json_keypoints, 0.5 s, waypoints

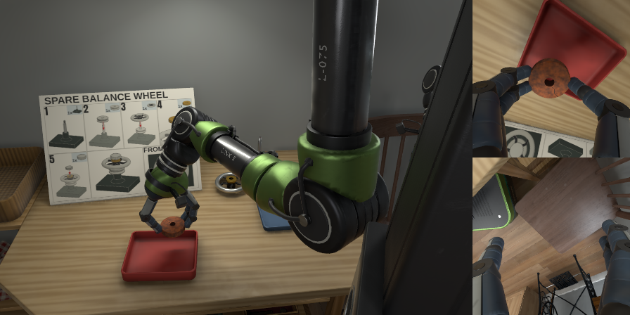R 566 -21 120, 0 0 -100, 100 0 0, 126, tips 0 -75 146, 12 74 147, -12 74 147. L 170 499 90, 1 0 -100, -75 67 -1, 46, tips 0 30 144, 12 -33 146, -12 -32 146. Base. Camera -332 151 640, 79 31 -53, 37 -93 2
{"right": {"points": [566.1, -20.6, 239.8, 492.8, -20.7, 120.0, 638.9, -20.7, 119.6], "thumb": [0.0, -74.8, 145.6], "index": [11.5, 73.6, 146.7], "middle": [-11.5, 73.6, 146.7]}, "left": {"points": [169.1, 499.3, 209.6, 145.3, 520.7, 89.4, 194.3, 477.0, 89.8], "thumb": [0.0, 30.3, 144.3], "index": [11.5, -32.9, 146.4], "middle": [-11.5, -32.0, 146.1]}, "base": [0.0, 0.0, 0.000]}

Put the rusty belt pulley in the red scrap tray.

{"right": {"points": [566.8, -20.8, 239.3, 493.5, -21.0, 119.5, 639.6, -21.0, 119.2]}, "left": {"points": [142.1, 503.2, 191.6, 122.0, 518.6, 71.5, 162.6, 487.3, 71.6], "thumb": [0.0, 0.6, 133.3], "index": [11.5, -6.0, 138.4], "middle": [-11.5, -6.1, 139.0]}, "base": [0.2, 0.7, -0.001]}
